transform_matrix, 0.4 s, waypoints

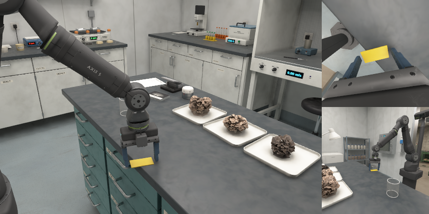R 475 -164 13, 4 -2 -100, 94 -34 4, 88. Camera 132 -759 500, 53 75 -40, 82 -58 0
matrix: 0.339 0.940 0.040 0.475 0.941 -0.338 -0.019 -0.164 -0.004 0.044 -0.999 0.013; gripper: 0.088

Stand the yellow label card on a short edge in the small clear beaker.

matrix: 0.341 0.826 0.448 0.459 0.940 -0.299 -0.165 -0.158 -0.003 0.478 -0.879 0.015
